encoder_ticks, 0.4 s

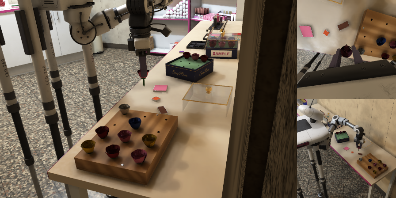R joints -44 106 77 123 69 92 67, 598 -136 168, 0 -1 -100, 53 -85 1, 33. Torso joints 639. Base. Camera 1050 -928 510, -43 78 -44, 89 46 -6
1543,3255,2921,3451,2838,3089,2806,33,639,0,0,2048

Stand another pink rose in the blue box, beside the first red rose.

1360,3211,2894,3466,2858,3133,2971,30,639,0,0,2048
